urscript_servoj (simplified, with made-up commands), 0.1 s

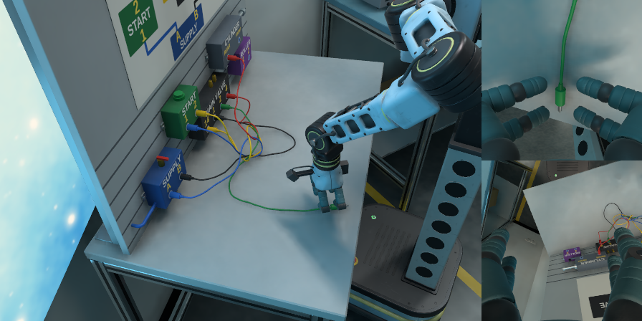R joints 164 18 -106 75 158 -115 -26, 278 -59 610, 0 0 -100, 0 100 0, 112, tips 19 -66 131, 19 66 131, -19 66 131, -19 -66 131. L joints 62 123 -114 134 67 -48 144, 148 431 29, -5 -4 -100, 63 -78 0, 26, tips 19 21 109, 19 -21 109, -19 -21 109, -19 21 109. Torso joints 793. Base. Camera -96 1108 835, 43 -59 -68, -85 -53 -7
right: servoj([2.8591, 0.3059, -1.8449, 1.3170, 2.7489, -2.0119, -0.4534])
right: rq_move(0)
right: set_thumb([0.019, -0.066, 0.131])
right: set_index([0.019, 0.066, 0.131])
right: set_middle([-0.019, 0.066, 0.131])
right: set_ring([-0.019, -0.066, 0.131])
left: servoj([1.0847, 2.1486, -1.9962, 2.3399, 1.1775, -0.8370, 2.5198])
left: rq_move(196)
left: set_thumb([0.019, 0.021, 0.109])
left: set_index([0.019, -0.021, 0.109])
left: set_middle([-0.019, -0.021, 0.109])
left: set_ring([-0.019, 0.021, 0.109])
set_torso([0.793])
set_base([0.000, 0.000, 0.0000])

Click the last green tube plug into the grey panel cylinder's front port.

right: servoj([2.8592, 0.3071, -1.8450, 1.3181, 2.7488, -2.0120, -0.4536])
left: servoj([1.0829, 2.0669, -2.0645, 2.2757, 1.1172, -0.7725, 2.5491])
left: set_thumb([0.019, 0.022, 0.109])
